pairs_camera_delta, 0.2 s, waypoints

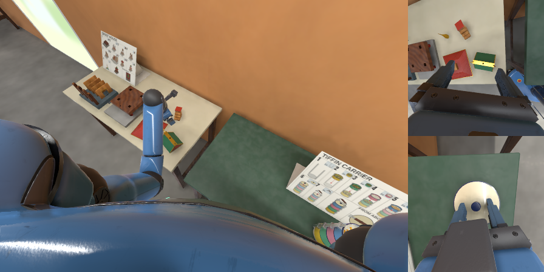R 733 667 699, 34 59 73, -42 79 -44, 49. L -193 -110 830, 0 15 99, 58 81 -12, 94. Base. Camera 965, 0 -49 -87

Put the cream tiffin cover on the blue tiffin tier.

R: position x=+1 y=+0 z=+0 rotation rx=+0.0 ry=+0.2 rz=+0.4 grip=-40 | L: position x=+0 y=+0 z=+0 | base forward=+0 left=+0 turn_left=+0.0
